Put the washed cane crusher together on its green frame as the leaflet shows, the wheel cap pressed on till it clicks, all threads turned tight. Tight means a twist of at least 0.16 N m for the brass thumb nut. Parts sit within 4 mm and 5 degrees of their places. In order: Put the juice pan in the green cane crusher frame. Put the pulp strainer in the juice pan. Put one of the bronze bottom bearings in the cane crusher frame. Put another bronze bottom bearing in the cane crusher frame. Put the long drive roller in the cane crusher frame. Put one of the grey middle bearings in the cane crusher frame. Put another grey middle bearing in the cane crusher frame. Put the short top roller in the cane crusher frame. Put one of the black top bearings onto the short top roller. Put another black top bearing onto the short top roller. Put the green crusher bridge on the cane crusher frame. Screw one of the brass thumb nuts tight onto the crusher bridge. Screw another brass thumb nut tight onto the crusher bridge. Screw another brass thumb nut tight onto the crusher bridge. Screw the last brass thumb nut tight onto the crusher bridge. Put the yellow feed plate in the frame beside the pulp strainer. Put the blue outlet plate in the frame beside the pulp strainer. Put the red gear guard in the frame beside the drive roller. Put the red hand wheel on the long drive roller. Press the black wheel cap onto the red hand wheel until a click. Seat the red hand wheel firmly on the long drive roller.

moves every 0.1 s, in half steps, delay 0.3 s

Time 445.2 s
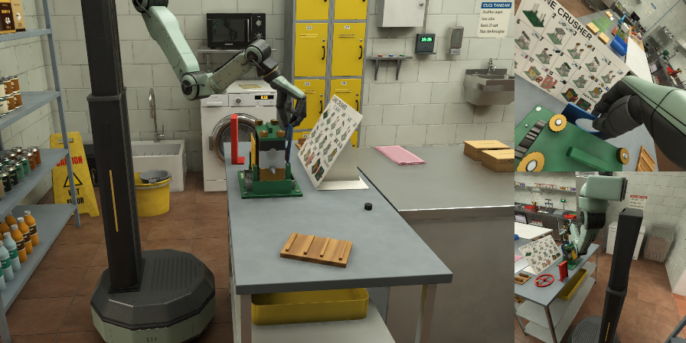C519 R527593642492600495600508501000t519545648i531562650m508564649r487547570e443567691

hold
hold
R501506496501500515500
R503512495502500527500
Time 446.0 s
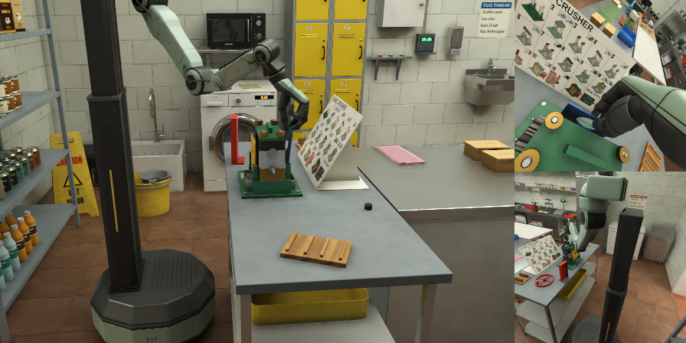C519 R528595640478598498598522502000t519545648i531562650m508564649r487547570e450560688

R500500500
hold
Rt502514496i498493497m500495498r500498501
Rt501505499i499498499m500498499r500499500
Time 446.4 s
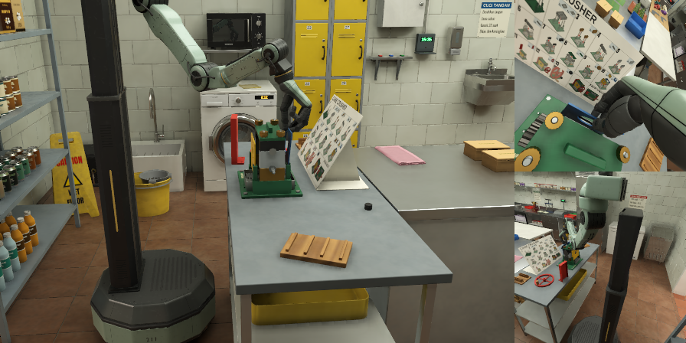C519 R527595640472596497596528501000t519544648i531562650m508564649r487547570e451559688

R500496500t500500499i500501500m500501500r500501500
Rt500500499
R502494500t500500499i500501500m500501500r500501500
R504488501t500499500m500501500
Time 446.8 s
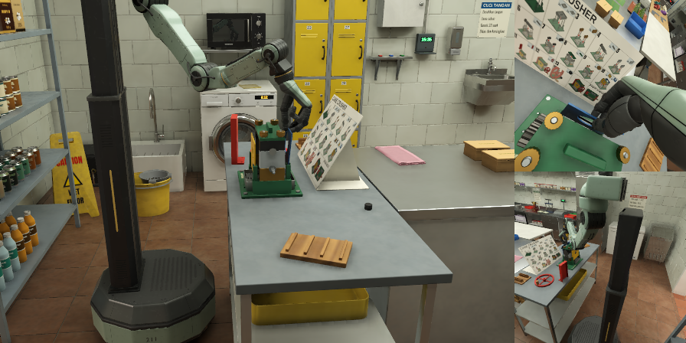C519 R527596640472596497596528501000t519544649i531562650m508564649r487546570e451559688

R506482501t500498500i500503500m500503500
R508476502t500496500i500507500m500505500r500500503
R508474502t501497500i500508500m500505500r500500506
R506478501t501500500m500504501r500500506
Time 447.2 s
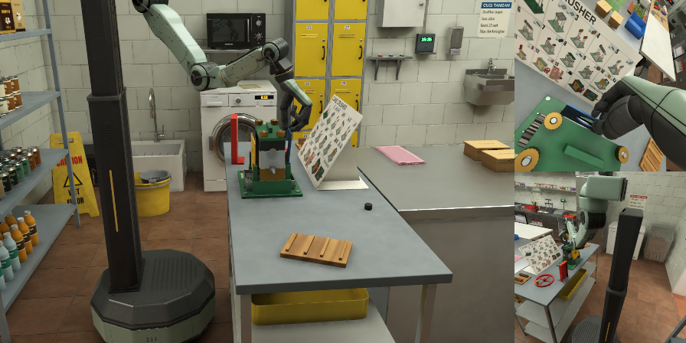C519 R528594640472596497596528501003t519542648i531564650m508566649r487548570e452559687

R502486500r500501505
Rr500501504
hold
R500500500
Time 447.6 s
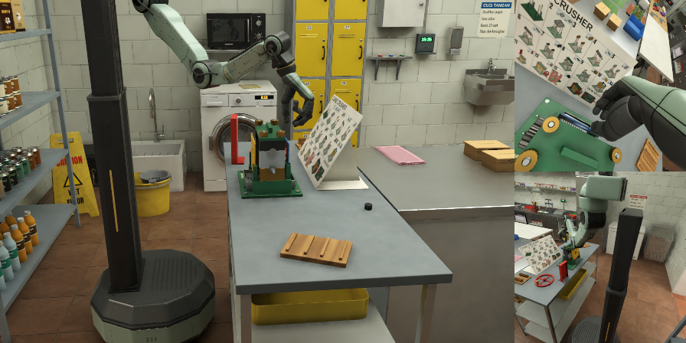C519 R529589640472596497596528501013t519539648i531571650m508571649r487547576e454556687

hold
hold
Ri500501500
Rt500493502i500509502m500496496
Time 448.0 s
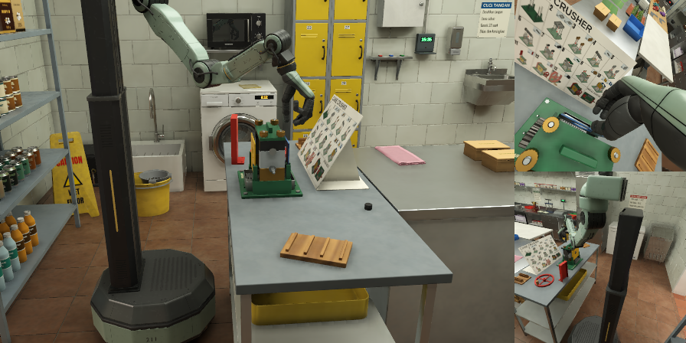C519 R529588640472596497596528502013t520540648i531572650m508572650r487548579e454556686

Rt499477504i498527504m499483480
Rt500463502i493541501m499480460
Rt501460498i494539497m499488452
Rt500469495i491525494
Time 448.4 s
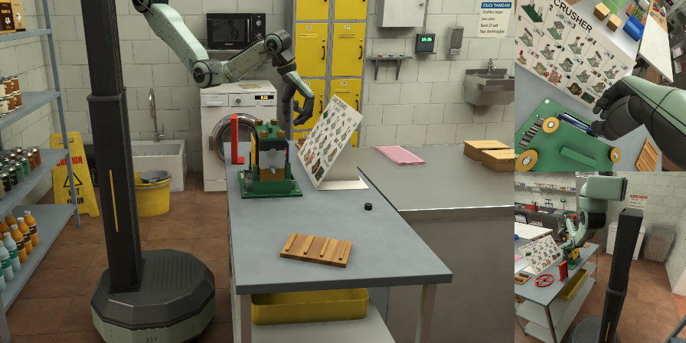C519 R529588640472596497596528502018t520536650i531578652m508569647r487548579e454556686

Rm501499485
Rm501500494
Rm501501495
hold
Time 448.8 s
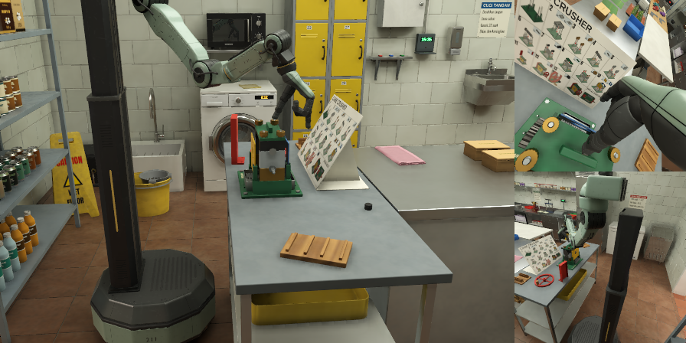C519 R529588640472596497596528501072t520494649i523620650m507552597r487548579e454556686

hold
hold
hold
hold
